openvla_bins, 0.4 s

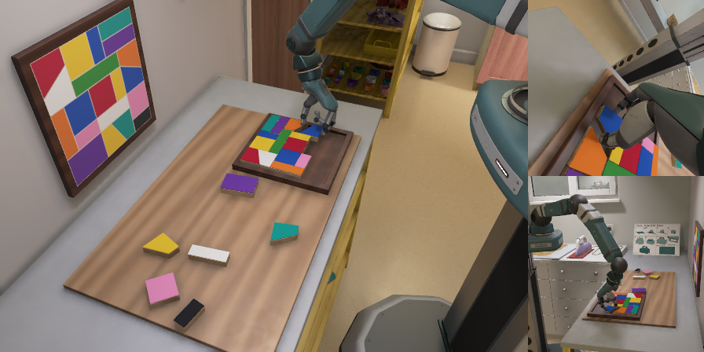R 139 -138 1204, -28 76 59, 84 49 -24, 30, tips 15 16 125, 15 78 126, 6 43 74. Base. Camera 746, 0 -75 -66

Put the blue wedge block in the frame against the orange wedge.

116 125 132 130 130 128 80 128 128 128 128 128 128 128 128 128 128 128 128
